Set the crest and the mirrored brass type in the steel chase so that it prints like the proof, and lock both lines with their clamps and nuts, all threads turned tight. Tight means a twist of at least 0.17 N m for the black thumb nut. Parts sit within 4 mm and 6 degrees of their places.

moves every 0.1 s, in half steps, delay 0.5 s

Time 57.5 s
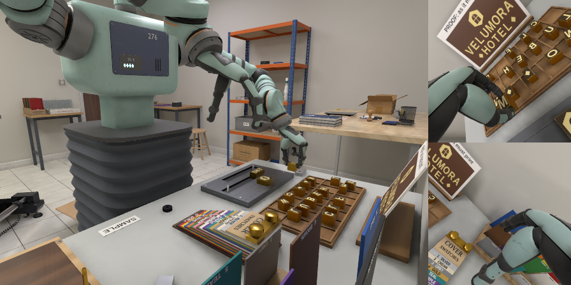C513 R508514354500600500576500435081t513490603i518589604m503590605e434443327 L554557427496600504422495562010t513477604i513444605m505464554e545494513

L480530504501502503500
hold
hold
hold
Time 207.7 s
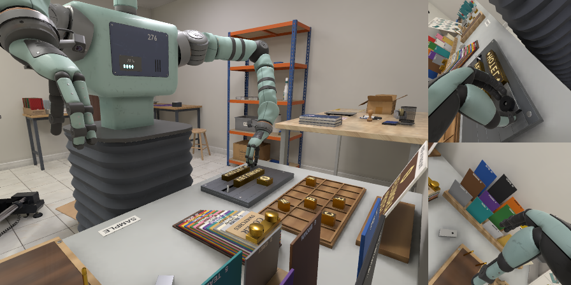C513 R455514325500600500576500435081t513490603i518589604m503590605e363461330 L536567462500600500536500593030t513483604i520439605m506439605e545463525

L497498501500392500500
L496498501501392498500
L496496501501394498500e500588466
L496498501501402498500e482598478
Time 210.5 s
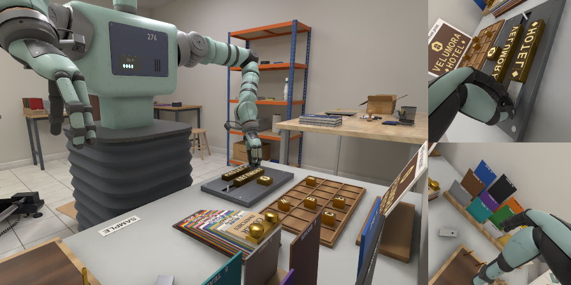C513 R455514325500600500576500435081t513490603i518589604m503590605e363461330 L536568462501600501478499598015t515475604i520447604m505447605e539469533

L500496500502598501500t497478491i498508497e525502426
L500496500502598501500e520508429
L500496500503598499500e517508432
L501496498501600498500e513510433
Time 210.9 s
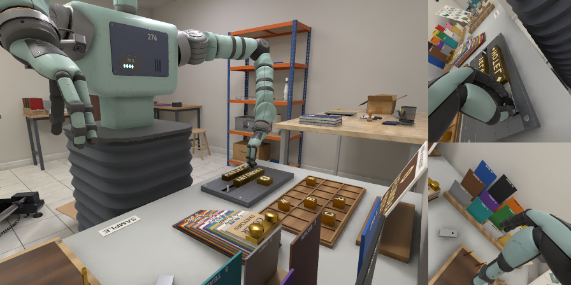C513 R455514325500600500576500435081t513490603i518589604m503590605e363462330 L536568462500600499559501581015t516475604i520447604m505447605e550461513

L499496497501600498500
L499496497502598501500e506508427
L499496497502598501500e503506436
L498496499501594498500e500506446
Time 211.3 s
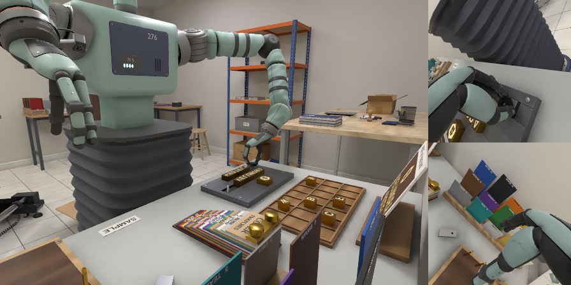C513 R455514325500600500576500435081t513490603i518589604m503590605e363461330 L536568462500600499598500519015t515475604i520447604m505447605e555462499

L498496499501582498500t497477491
L496496499501550498500e498498466
hold
L498496499500504500500
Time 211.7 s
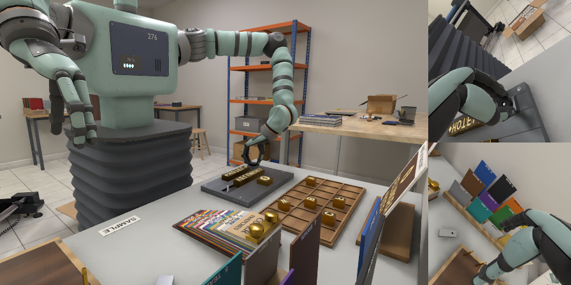C513 R455514325500600500576500435081t513490603i518589604m503590605e363461330 L536568462499600500589500455015t515475604i519447604m505447605e556463488

hold
hold
L496494501t498482494i499506498m499510496
L496494501500492500500t499494498i500502499m500503499
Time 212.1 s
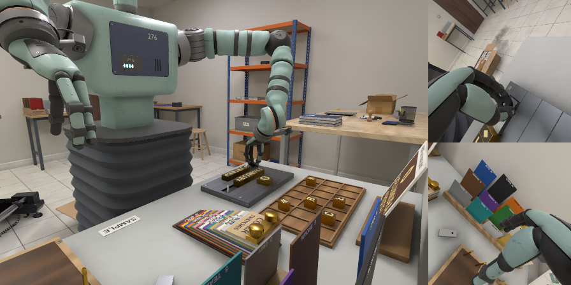C513 R455514325500600500576500435081t513490603i518589604m503590605e363461330 L536568462500600500551500414015t515475604i520447604m505447605e556463478

L496494501500458500500t500501500i500499500m500499500
L496494501501420498500t500501500i500499500
L497494501500400500500t500501500i500498500m500499500
L499496502498394499500t500501500i500498500m500498500
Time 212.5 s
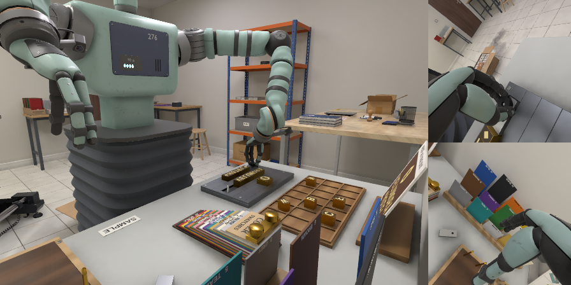C513 R455514325500600500576500435081t513490603i518589604m503590605e363461330 L536568462500600500549500413016t515475604i520447604m505446605e556463478

L500498500498392499500t500505499i500494500m500494499
L499498502498392499500t500505500m500495500
L499498502498394499500t499504500i500496501m500496500
L499498502497394501500t499501500
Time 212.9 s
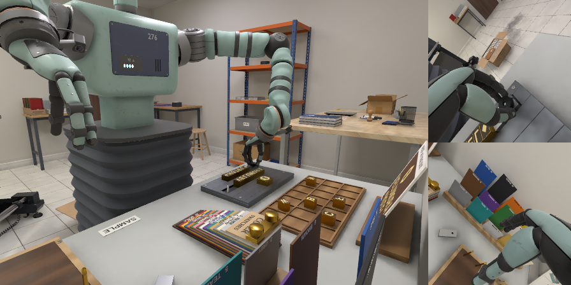C513 R455514325500600500576500435081t513490603i518589604m503590605e363461330 L536568462500600500574500432020t514478604i520446605m505445605e556465485

L499498502497392501500t499500500
L499496502500392500500
L497496501500392500500
L498498499498392499500
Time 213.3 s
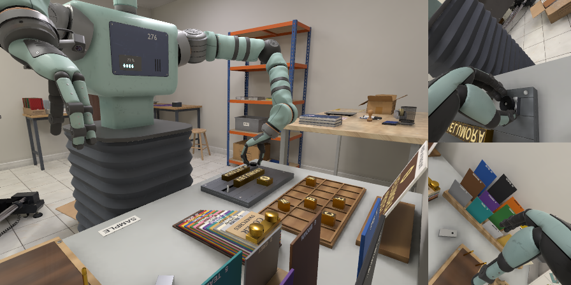C513 R455514325500600500576500435081t513490603i518589604m503590605e363461330 L536567462500600500600500508028t514482604i520441605m505440605e554466505

L498498499498392499500
L497498501498392499500
L496496501501392498500
L496496501501392498500
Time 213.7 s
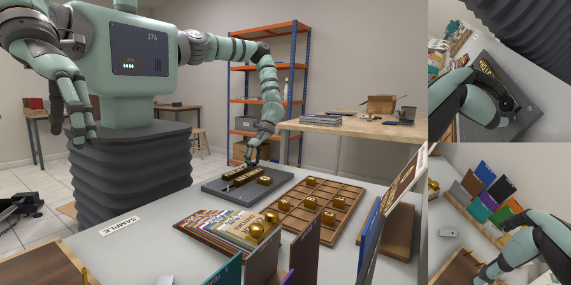C513 R455514325500600500576500435081t513490603i518589604m503590605e363461330 L536567462500600501562500578031t513483604i520439606m505439605e547465521

L497498501501392498500
L497498501501392498500
L496498501499394497500e505580470
L496498499499396497500
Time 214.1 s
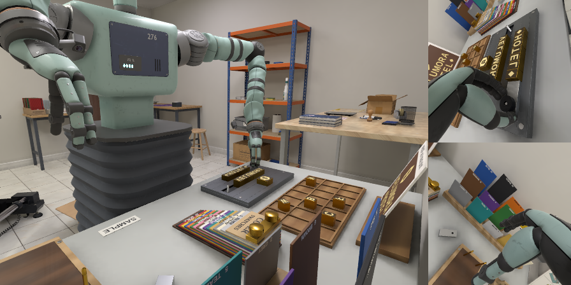C513 R455514325500600500576500435081t513490603i518589604m503590605e363462330 L537567462499600500474500597031t513483604i520439606m505439605e543466528

L496498499501404498500e481596479
L494500498503416499500e454612500
L496500501500444500500e449590509
L497498503500476500500
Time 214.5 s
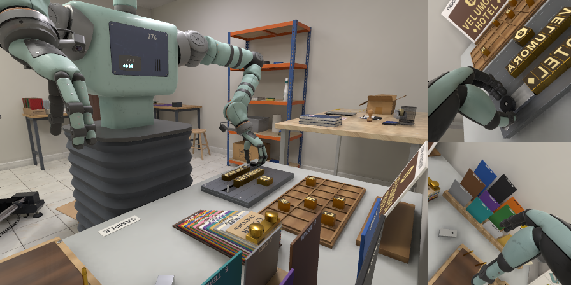C513 R455514325500600500576500435081t513490603i518589604m503590605e363462330 L537567462499600500411499546031t513483604i520439606m505439605e543480525

hold
hold
Lt500499500i500502500m500501500e493508502
L498498499t500495500i500506500m500505500
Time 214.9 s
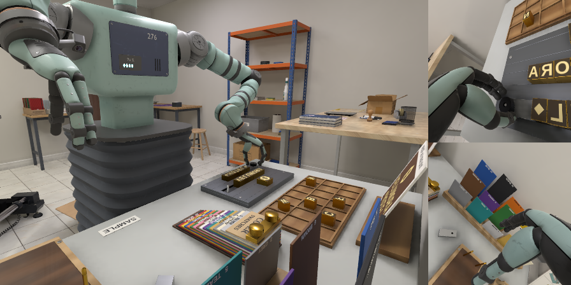C513 R455514325500600500576500435081t513490603i518589604m503590605e363461330 L536568462500600500401500485031t513483604i520439606m505439605e539496523

hold
L500498500501508498500i500506500m500505500e494502506
L499498502501538498500t500496500i500504500m500505500e492482527
L499498502500572500500t500496500
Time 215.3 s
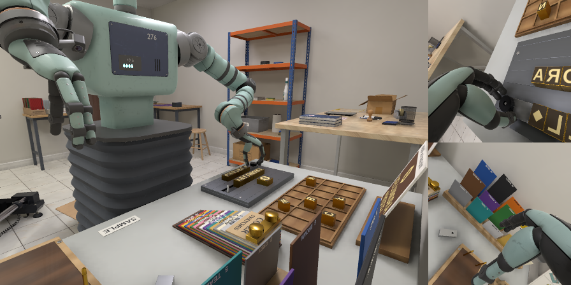C513 R455514325500600500576500435081t513490603i518589604m503590605e363461330 L536568462499600500403499475031t513483604i520439606m505439605e535501524

L499498502498592499500t500498499i500503499m500502499
L499498502498598499500t500489497i499507498m500505498
L499498504500600500500t500480493i498510496m499508496
L499498504499600502500t500477492i498511496m499510496
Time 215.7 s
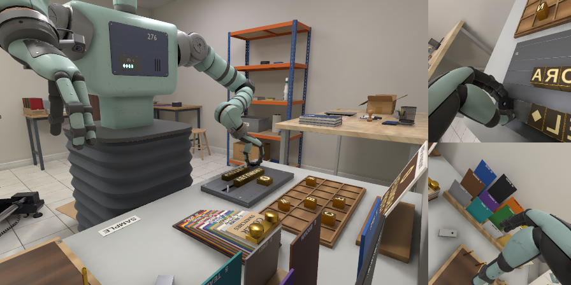C513 R455514325500600500576500435081t513490603i518589604m503590605e363461330 L536568462500600500402500481021t513479604i520445606m505444605e533501527

L499498502499600502500t499477492i498511496m499510496
L501496504500600500500i499512496m500510496
L501498504500600500500m500508497
L497498503500600500500t495477491i499517494
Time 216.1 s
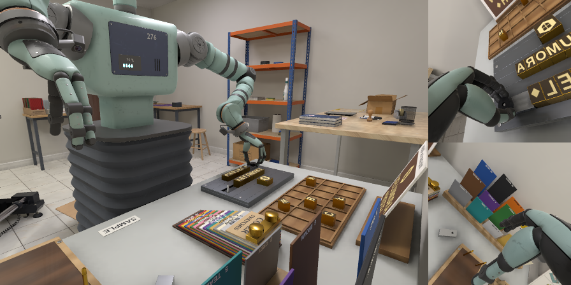C513 R455514325500600500576500435081t513490603i518589604m503590605e363462330 L536568461501600500412501547017t515477604i520448605m505447605e537482533

L494498500499600502500i499518494m500506497
L491498501501600503500t496478492m500506497e551464417
L487498502502600501500e545476418
L481498509506602502500t505484495i501519495m500502500e541482416
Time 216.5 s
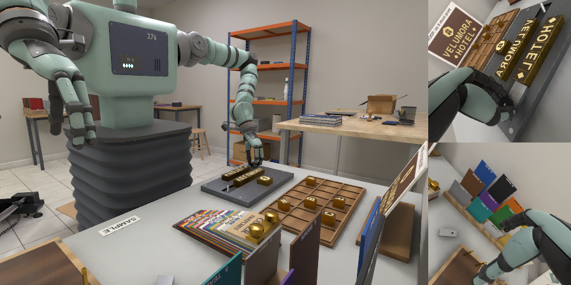C513 R455514325500600500576500435081t513490603i518589604m503590605e363462330 L536568462501600500460500592017t517476604i519445606m505449604e538471534

L476498516506602502500t502509504i503505499m501492504e535492417
L478498523506602502500i504504499e527500420
R492492512 L493496508498496499500i506502499e501504496 B500500500
R494498513 Lt504507502e490506531
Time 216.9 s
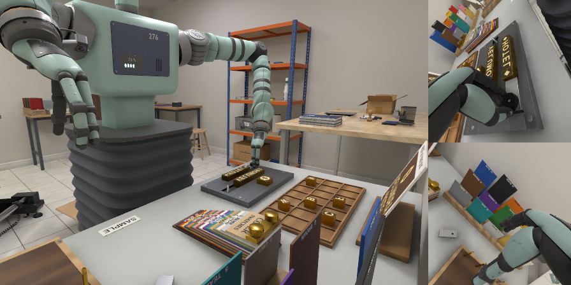C513 R456514325500600500576500435081t513490603i518589604m503590605e363461330 L539568461501600498533502594010t510471603i517442606m505455602e546463522

Lt504504501i502501500
hold
hold
L503498499
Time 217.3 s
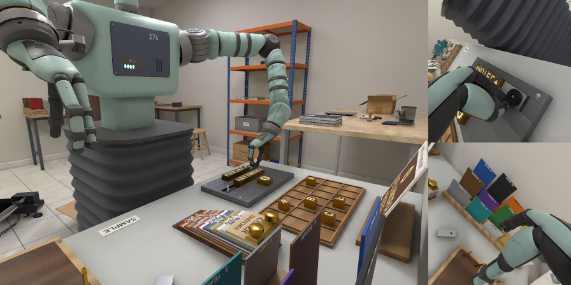C513 R456515323500600500576500435081t513490603i518589604m503590605e363460330 L537568459500600499589500546007t509468603i517447605m505450604e553461506

L499494502t499505499i500497499m500494500
Lt499508499i500492499m500490500
L499494504i500491499
L499490502i499494500
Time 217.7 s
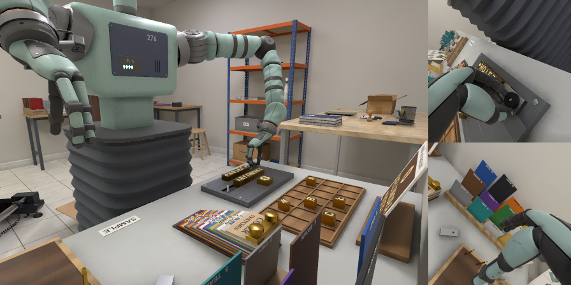C513 R455515326500600500576499435081t513490603i518589604m503590605e363462330 L538567460502600497578500563016t513475605i521446606m506448605e552461510

L500488500t500502500
L497490501502498501500
L497490503502494501500
L494492506502482501500
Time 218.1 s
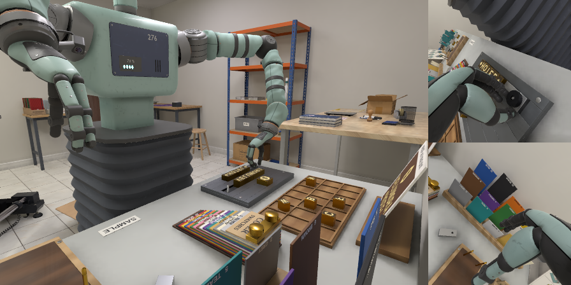C513 R455515325500600500576500435081t513490603i518589604m503590605e363462330 L538567459502600497577500563023t513479604i521443605m506443605e552461510

L493496510503470503500
L493498510503460503500
L493500508501456503500
L496500505500464500500
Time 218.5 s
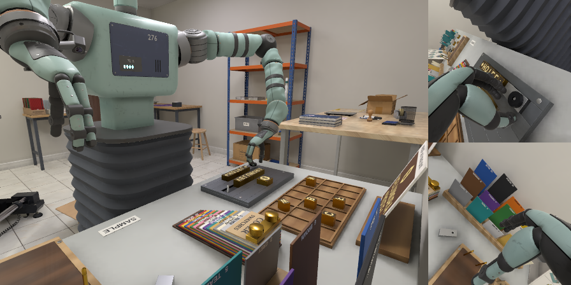C513 R455515325500600500576500435081t513490603i518589604m503590605e363462330 L538565459502600498577500564033t513483604i521437605m506438605e552459511

L499500502500478500500
L497502501500490500500
L499506502
L500506500
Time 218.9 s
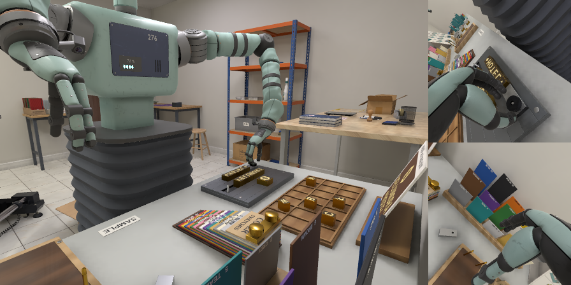C513 R455515325500600500576500435081t513490603i518589604m503590605e363462330 L537565461501600500562499579033t513484604i521437605m506438605e550459514

L498506499
L497502501
hold
hold
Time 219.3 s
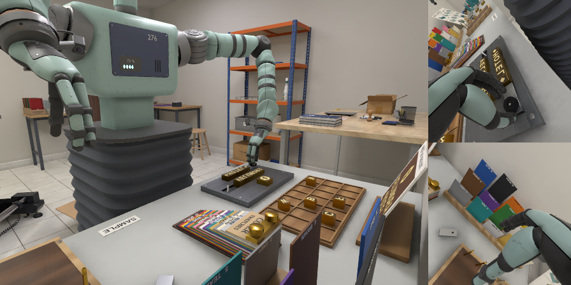C513 R455515325500600500576500435081t513490603i518589604m503590605e363462330 L537566461500600501546499589033t513484604i521437605m506438605e548460518

hold
hold
L495500503t500497500i499502500m500503500
L494502505t500495500i499507500m500508500
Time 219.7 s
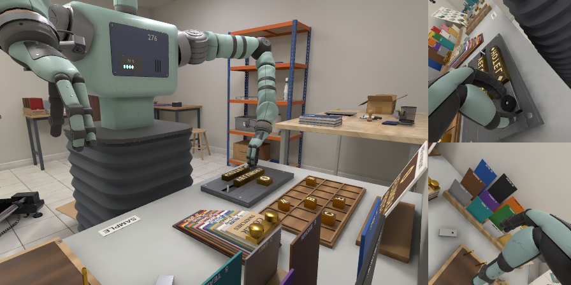C513 R455515325500600500576500435081t513490603i518589604m503590605e363462330 L537567461500600501546499589033t513484604i521437605m506438605e548461518

Li500510500m500505500
L497498503500506500500t500496500i500504500m500505500
L497498501500538500500t500496500i500504500m500504500
L498498499499572502500i500499500m500504500
L500498500500588500500i500502499m500501499
L499498502500594500500t501488496i499506498m500504498
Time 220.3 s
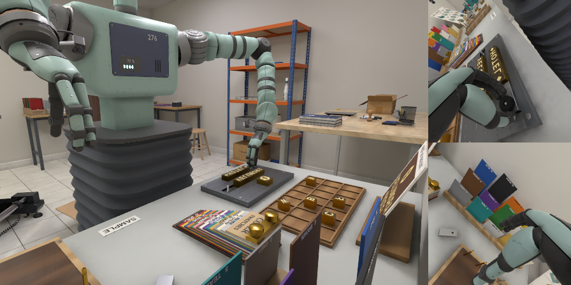C513 R455515325500600500576500435081t513490603i518589604m503590605e363462330 L536568462500600501546499589026t513480604i520441605m506442605e548461518

L499498502500596500500t502479493i498511497m499508496e521508427
L499498502502596501500t502478492i498511497m499509496e517512434
L497498501503598499500t501479492i498512496m499511496
L497498501501598498500i499513496e509508430
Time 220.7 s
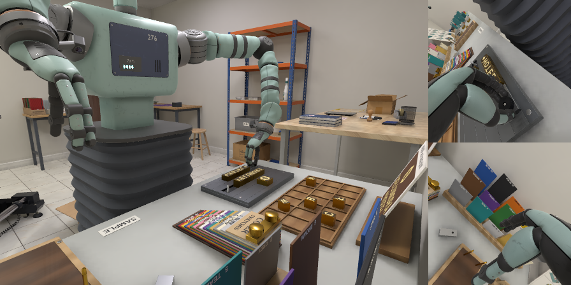C513 R455515325500600500576500435081t513490603i518589604m503590605e363462330 L536568462500600500569500572020t513478605i520445605m506446605e551461513

L497498501500596500500e505508437
L497498501500596500500e503506438
L499496502500596500500t500481494i498510497m501509497e500502439
L499496502500596500500t501479492i497510497m501509496e498504447
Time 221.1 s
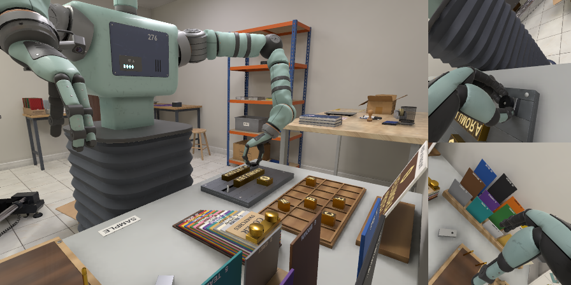C513 R455515325500600500576500435081t513490603i518589604m503590605e363462330 L536568462500600500600500498016t514475604i520446605m504447604e556463494

L499498502500596500500i497511496e496506453
L499498502500594500500e494504452
L499498502500590500500e495504463
L499498502500580500500e498508480
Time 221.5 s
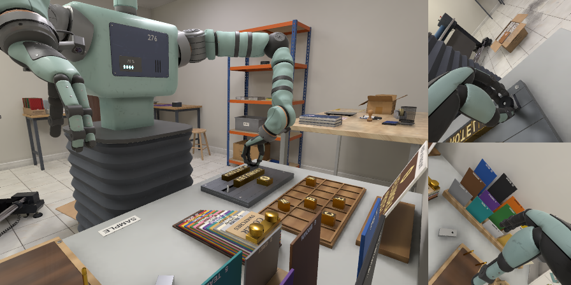C513 R455515325500600500576500435081t513490603i518589604m503590605e363462330 L536568462500600500578500437015t513476604i521447605m504448605e557464484

L498498499498548499500
hold
hold
Lt501482494i498510497m500509496
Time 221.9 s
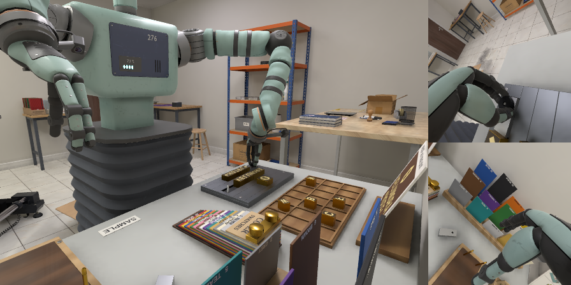C513 R455515325500600500576500435081t513490603i518589604m503590605e363462330 L536568462500600501506501400016t512476604i520447605m505447605e556464471

Lt500489497i499506498m500506498
L499496502t500496499i500502499m500502499
L499494502500492500500t500501500i500499500m500499500
L500494500500456500500t500501500
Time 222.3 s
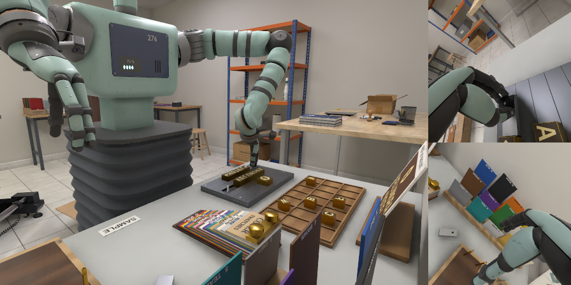C513 R455515325500600500576500435081t513490603i518589604m503590605e363462330 L536568462500600500477500403016t513475604i520447605m505447605e556465470

L499496502500418500500t500501500i499499500m500498500
L499498504500398500500t500502500i499498500m500499500
L499498502500392500500t500505500i500495500m500495500
L499498502500390500500t500506500i500495500
L499498504498388499500t500504500
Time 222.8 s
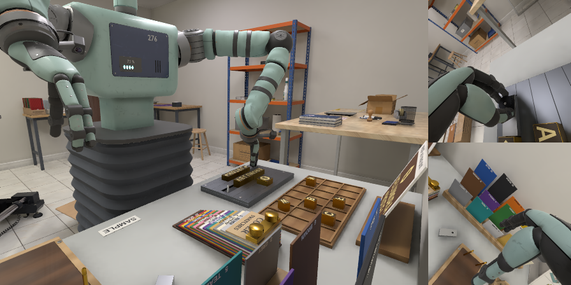C513 R455515325500600500576500435081t513490603i518589604m503590605e363462330 L536568462500600500479500402018t513477604i521445605m505445605e556465470

L499498504498388499500
L499498502500390500500m500499500
L499498502500390500500
L499498502498388499500
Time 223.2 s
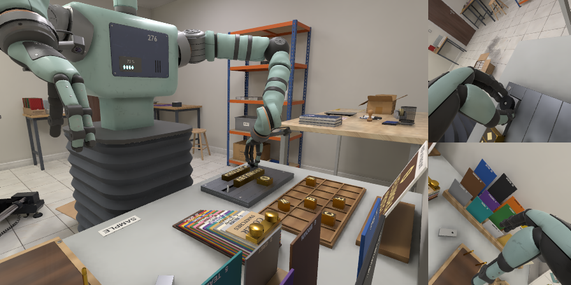C513 R455515325500600500576500435081t513490603i518589604m503590605e363462330 L536567462500600501549501413024t512479604i520442605m505443605e557469484

L497498501498388499500
L497498503498390499500t500499500e468484568
L497500501498394499500
L497500501498406499500
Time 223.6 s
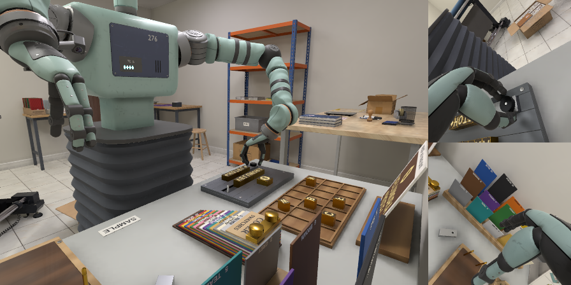C513 R455515325500600500576500435081t513490603i518589604m503590605e363462330 L536567462500600501600500490031t512483604i520439605m505439605e553471508

L497500501498444499500
hold
L496498501500498500500
hold
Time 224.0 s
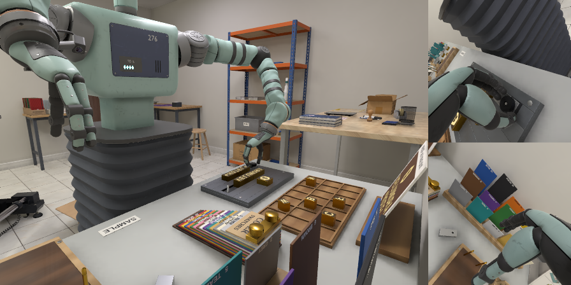C513 R455515325500600500576500435081t513490603i518589604m503590605e363462330 L536567462500600501573500568031t512483604i520439605m505439605e546468523

hold
hold
hold
hold
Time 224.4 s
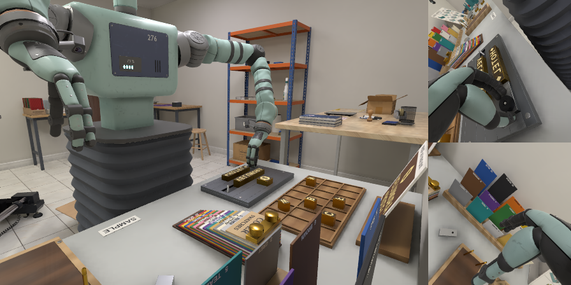C513 R455515325500600500576500435081t513490603i518589604m503590605e363462330 L536568462500600500546500589030t512482604i520439605m505439605e544467526

L497498501
hold
hold
Lt500498500i500503500m500503500
Lt500496500i500505500m500505500
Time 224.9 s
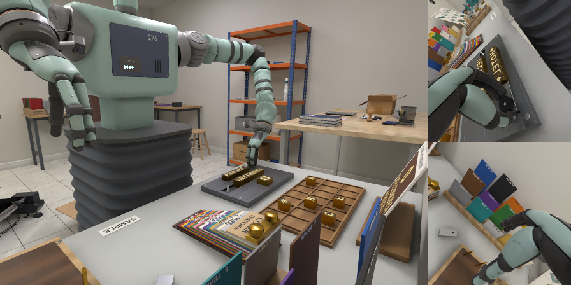C513 R455515325500600500576500435081t513490603i518589604m503590605e363462330 L536568462500600500546500589030t512482604i520439605m505439605e544467526

hold
L499498502500506500500t500497500i500505500m500505500
L499500502500538500500t500497500i500505500m500505500
L500500500500572500500t500497500
L500500500500588500500i500501500m500501500
L499500502500596500500t501488497i499504498m500504498
L497500501500598500500t502479493i499509497m500508496
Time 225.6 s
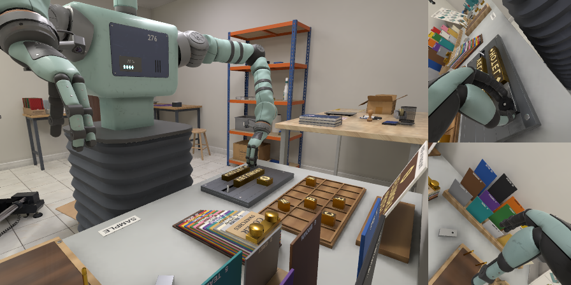C513 R455515325500600500576500435081t513490603i518589604m503590605e363462330 L536568462500600500547500588023t513479604i520443605m505443605e544467526

L497498501500598500500t502477491i498511496m500509495e529508427
L497498501501598498500t501477492i498512497m500510496
L497498501503598499500i498512496
L497498503502598501500
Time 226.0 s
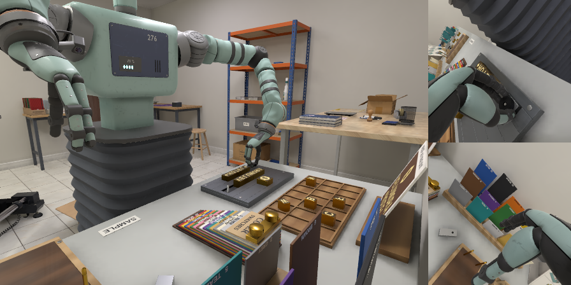C513 R455515325500600500576500435081t513490603i518589604m503590605e363462330 L536568462500600500580500559019t513479604i520446605m505447605e547470521

L499498502500598500500m499510496
L499498502500598500500
L499498502500596500500e507484423
L497498501501596498500
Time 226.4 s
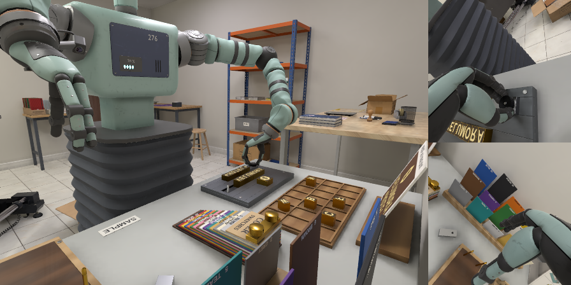C513 R455515325500600500576500435081t513490603i518589604m503590605e363462330 L536568462500600499598500480016t513476604i519447605m506447604e554472502

L499498502501596498500
L502498501500592500500i500516495m500507497
L504498501500582500500
L504498501500550500500
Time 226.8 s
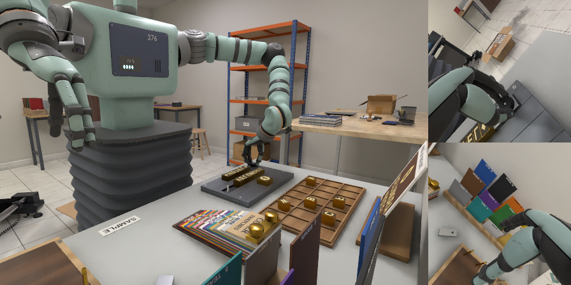C513 R455515325500600500576500435081t513490603i518589604m503590605e363462330 L536568462499600500558500419016t513476604i519446605m505448605e557470486

Lt500480493i498512496
Lt500482494i498511496m500507497
L502498501498500499500t500484495i498510497m500506498
Lt500485495
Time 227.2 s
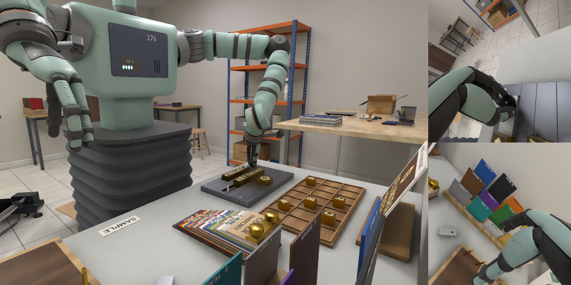C513 R455515325500600500576500435081t513490603i518589604m503590605e363462330 L535568462500600500491500400015t514475604i520445606m505449605e556466472

Lt501486495i498509497m500506498
Lt501489497i498507498m500504498
L499496502t500496499i500502499m500502499
L499494502500492500500t500501500i501500500m500499500
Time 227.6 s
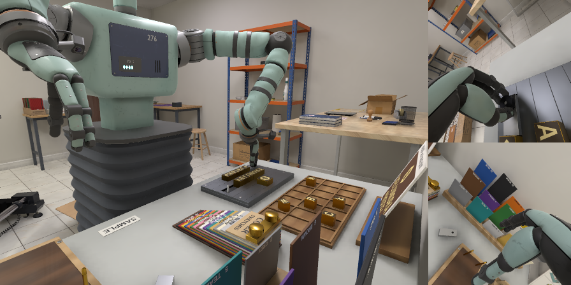C513 R455515325500600500576500435081t513490603i518589604m503590605e363462330 L536568462500600501477501403015t512475604i521446605m505448605e556466471

L500496500500460500500t500501500i501499500m500499500
L500496500500426500500t500501500i500498500m500498500
L499496502500408500500t501502500i500497500m500498500
L499498504498404499500t501505500i500494500m500495500
L499498502498402499500t501505500i499495500m500494500
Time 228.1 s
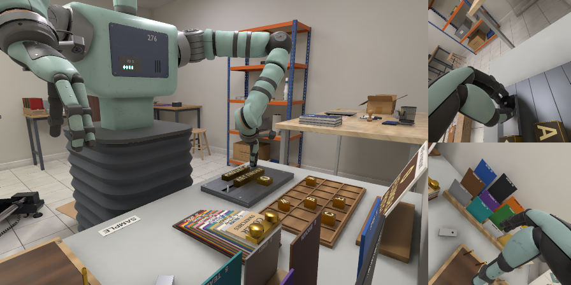C513 R455515325500600500576500435081t513490603i518589604m503590605e363462330 L536568462500600500477500403017t512477604i521446605m505447605e556466471

L499498502500400500500
L499498502500402500500t500501500
L497498501498402499500m501500500
L499498502498402499500e483502574
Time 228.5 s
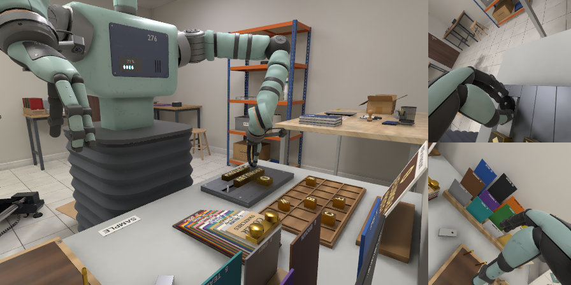C513 R455515325500600500576500435081t513490603i518589604m503590605e363462330 L536567462500600501532501405022t512479604i521443606m505444605e557469484

L499498504497402501500
L497500501497408501500
L497500501500420500500
L499498502500452500500
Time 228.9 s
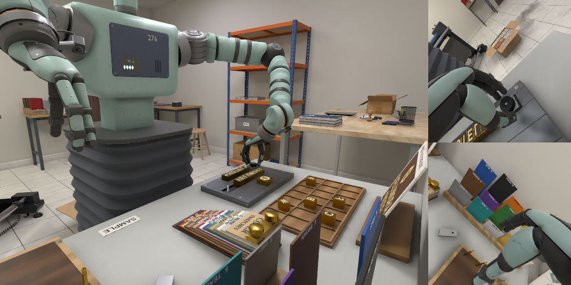C513 R455515325500600500576500435081t513490603i518589604m503590605e363462330 L536567462500600501584500445031t512483604i520439606m505439605e556472496

L497498501
hold
hold
Lt500498500i500504500m500503500
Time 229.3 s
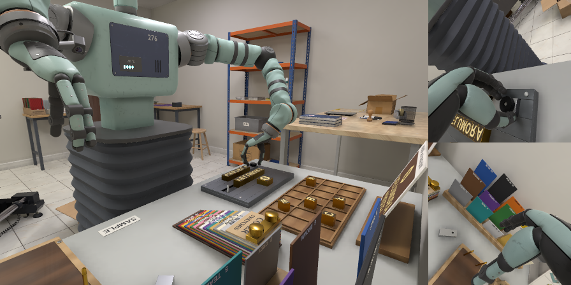C513 R455515325500600500576500435081t513490603i518589604m503590605e363462330 L536568462500600500597500523031t512482604i520439606m506439605e550471515

L497500501t500495500i500506500m500505500
Li500506500m500505500
Lt500496500i500506500m500505500
Lt500501500i500506500m500505500
